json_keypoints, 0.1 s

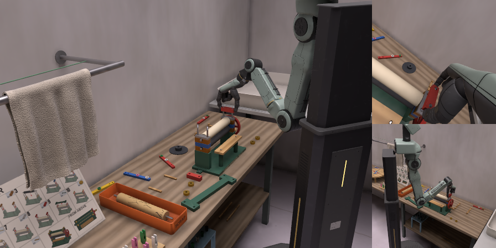R 523 140 234, 0 0 -100, 76 65 0, 44, tips 19 13 149, 19 98 150, 8 54 76, -13 51 67. Base. Camera -1041 852 866, 88 -27 -39, -31 -95 -3
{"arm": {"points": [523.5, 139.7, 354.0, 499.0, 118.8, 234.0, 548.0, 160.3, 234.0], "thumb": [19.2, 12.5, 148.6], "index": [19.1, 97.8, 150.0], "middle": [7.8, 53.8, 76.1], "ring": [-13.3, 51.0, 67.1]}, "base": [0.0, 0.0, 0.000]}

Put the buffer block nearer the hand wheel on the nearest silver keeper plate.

{"arm": {"points": [523.5, 139.7, 344.9, 504.8, 123.7, 224.9, 542.3, 155.5, 224.9], "thumb": [20.0, 30.0, 147.0], "index": [20.9, 80.1, 148.2], "middle": [7.8, 53.3, 76.8], "ring": [-13.3, 51.1, 67.0]}, "base": [0.1, 0.0, 0.000]}
